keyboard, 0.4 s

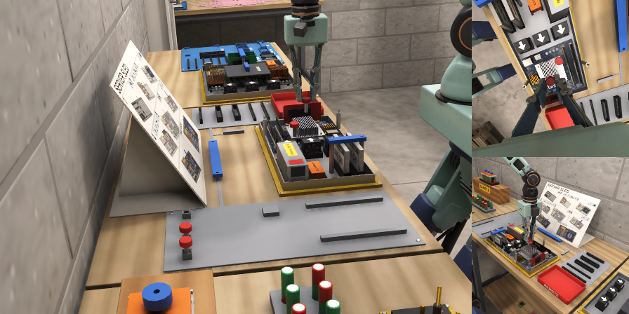R 147 386 1260, 0 100 -1, -100 0 0, 20. Base. Camera 511, -2 40 92, 100 6 0

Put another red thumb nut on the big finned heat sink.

> d24 f32 w35 q10 x8
